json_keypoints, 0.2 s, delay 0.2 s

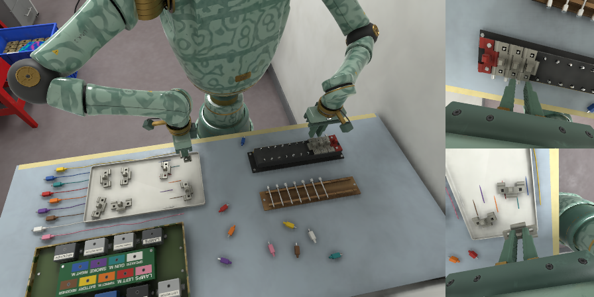R 270 -270 103, 0 -2 -100, -98 21 -1, 11. L 384 169 79, 1 0 -100, -27 -96 0, 17. Base. Camera 699 -335 769, -48 23 -84, 43 90 0
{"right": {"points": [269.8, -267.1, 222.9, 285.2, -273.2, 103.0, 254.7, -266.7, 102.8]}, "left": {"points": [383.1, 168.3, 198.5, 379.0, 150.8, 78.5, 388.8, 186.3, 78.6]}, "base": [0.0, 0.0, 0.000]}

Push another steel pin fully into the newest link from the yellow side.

{"right": {"points": [307.1, -163.2, 222.5, 317.8, -167.2, 102.7, 298.2, -162.3, 102.4]}, "left": {"points": [479.4, 125.5, 203.0, 474.9, 108.2, 82.9, 484.7, 143.6, 83.0]}}
